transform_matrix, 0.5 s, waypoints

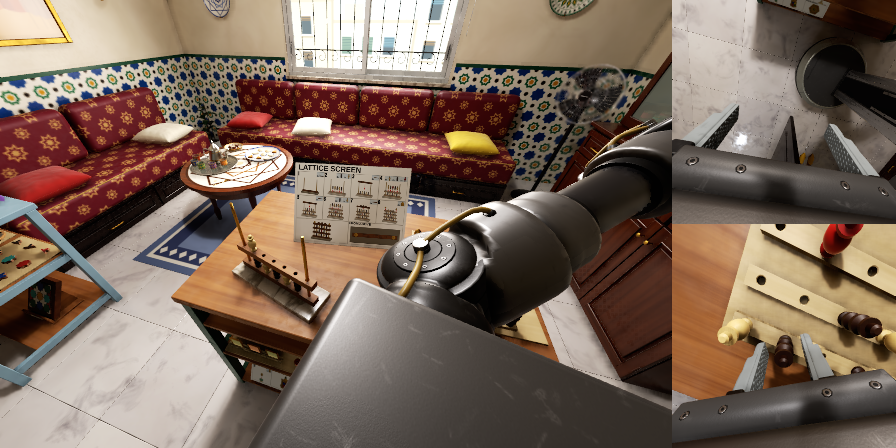R -4 -558 829, 11 -9 -99, -64 -77 0, 42. L 376 88 1078, 0 0 -100, -97 -22 0, 110. Base. Head -62 40. Camera 90 -75 1443, 36 -68 -64, -88 -47 0
right matrix: 0.757 -0.644 0.109 -0.004 -0.638 -0.765 -0.085 -0.558 0.139 -0.005 -0.990 0.829; gripper: 0.042
left matrix: 0.223 -0.975 0.003 0.376 -0.975 -0.223 -0.001 0.088 0.002 -0.002 -1.000 1.078; gripper: 0.110
base: 0.000 0.000 0.000
head: -1.077 0.696

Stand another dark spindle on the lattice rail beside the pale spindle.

right matrix: 0.758 -0.644 0.109 -0.004 -0.638 -0.765 -0.086 -0.559 0.139 -0.005 -0.990 0.829; gripper: 0.000
left matrix: 0.223 -0.975 0.002 0.376 -0.975 -0.223 -0.001 0.087 0.001 -0.002 -1.000 1.078
head: -1.076 0.697
